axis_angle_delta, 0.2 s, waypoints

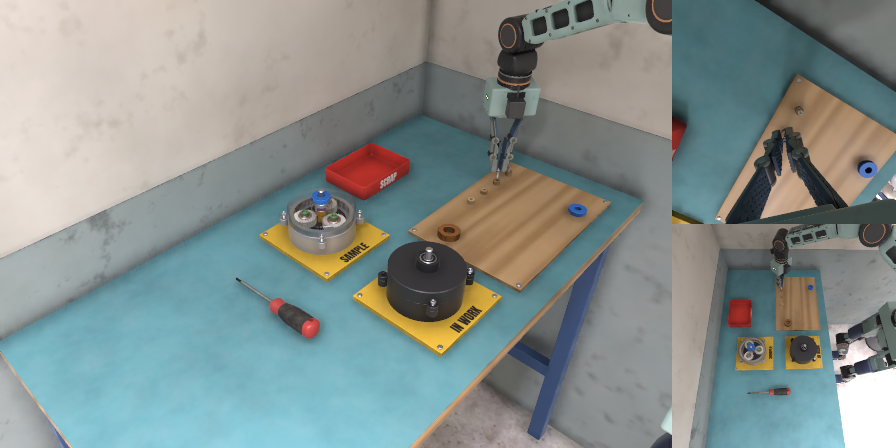R 601 -308 921, 0 0 -100, -70 -71 0, 7. Base. Camera 83 720 1583, 56 -57 -60, -72 -70 -1

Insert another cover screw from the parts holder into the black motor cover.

position: -0.2 1.4 2.0; rotation: 0.52 0.85 0.09 0.1; gripper: 0.0
